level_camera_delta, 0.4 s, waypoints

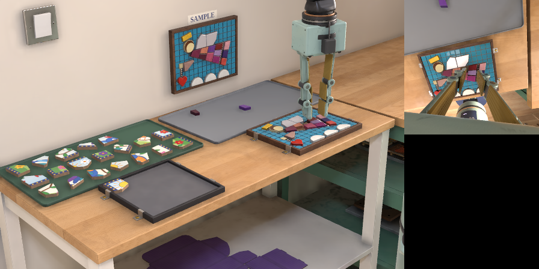R 293 664 1714, 0 100 0, 93 0 38, 36. Camera 723, -1 39 92, 100 2 0

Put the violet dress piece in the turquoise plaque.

R440487547499552501504
